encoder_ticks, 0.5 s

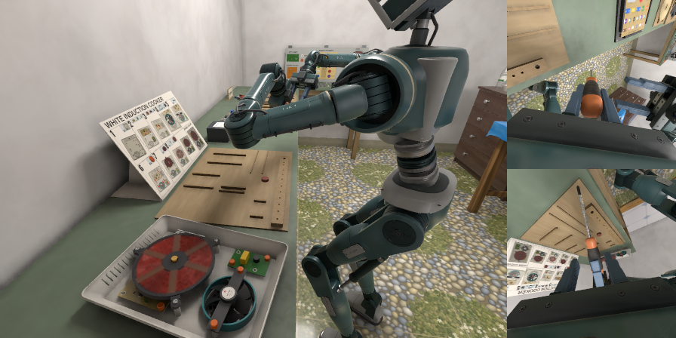R joints 93 46 -89 101 -53 61 -52, 444 -56 1022, -11 71 -70, -99 -15 -1, 46. L joints 67 39 -60 114 -92 70 -102, 431 20 998, 11 -65 -75, 12 -74 66, 29. Torso joints 365. Base. Camera -173 859 1275, 61 -64 -47, -73 -68 -1
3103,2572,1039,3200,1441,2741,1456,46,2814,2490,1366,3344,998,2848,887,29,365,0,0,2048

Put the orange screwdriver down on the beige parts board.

3087,2551,1028,3207,1419,2709,1469,46,2814,2491,1366,3344,998,2847,888,16,365,0,0,2048
